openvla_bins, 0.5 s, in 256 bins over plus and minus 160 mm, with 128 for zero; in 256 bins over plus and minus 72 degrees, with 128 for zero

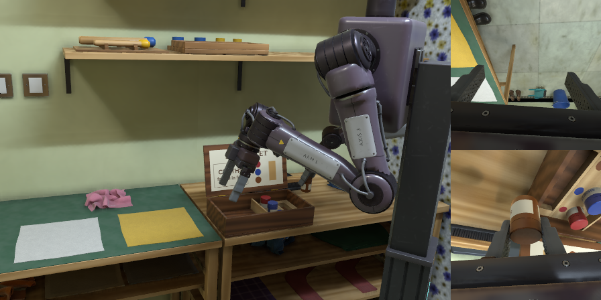R 301 117 1611, -35 77 53, -69 17 -71, 37. L 9 104 1148, -41 90 16, 22 27 -94, 110. Base. Camera 662, 4 -96 -27

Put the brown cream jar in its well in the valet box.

73 145 76 127 148 134 77 128 128 128 128 128 128 255 128 128 128
